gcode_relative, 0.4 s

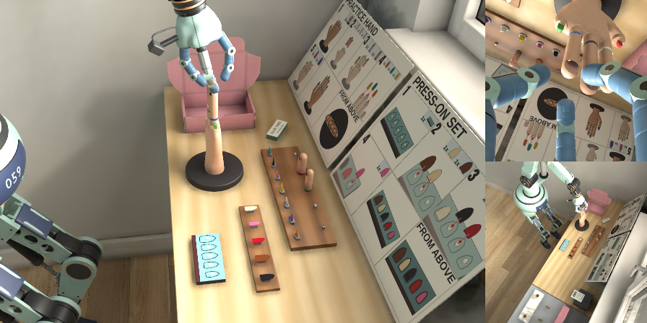R 468 88 250, 25 3 -97, -16 99 -1, 33, tips 0 -24 147, 21 12 146, -21 12 147. Camera 586 -786 747, -5 78 -62, 100 8 2

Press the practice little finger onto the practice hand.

G91 G1 X63.5 Y-12.0 Z13.9 A0.0 B0.0 C0.0 S32.8
